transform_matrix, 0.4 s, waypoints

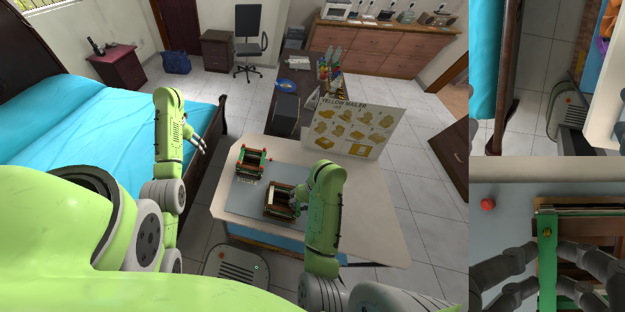R 389 -182 115, 0 0 -100, -4 100 0, 12, tips 18 -13 146, 18 15 146, -18 14 146, -18 -14 146. L 470 347 214, 0 0 -100, 18 -98 0, 126, tips 18 74 147, 18 -74 147, -18 -74 147, -18 74 147. Base. Camera 102 21 774, 56 16 -81, 27 -96 0
right matrix: -0.999 -0.043 0.000 0.389 -0.043 0.999 0.002 -0.182 0.000 0.002 -1.000 0.115; gripper: 0.012; thumb: 0.018 -0.013 0.146; index: 0.018 0.015 0.146; middle: -0.018 0.014 0.146; ring: -0.018 -0.014 0.146
left matrix: 0.983 0.183 0.000 0.470 0.183 -0.983 -0.001 0.347 0.000 0.001 -1.000 0.214; gripper: 0.126; thumb: 0.018 0.074 0.147; index: 0.018 -0.074 0.147; middle: -0.018 -0.074 0.147; ring: -0.018 0.074 0.147
base: 0.000 0.000 0.000

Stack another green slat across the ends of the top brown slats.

right matrix: -0.999 -0.043 -0.001 0.389 -0.043 0.999 0.003 -0.182 0.001 0.003 -1.000 0.116; gripper: 0.019; thumb: 0.018 -0.016 0.146; index: 0.018 0.018 0.146; middle: -0.018 0.017 0.146; ring: -0.018 -0.017 0.146
left matrix: 0.983 0.183 -0.001 0.471 0.183 -0.983 -0.001 0.347 -0.001 0.001 -1.000 0.214
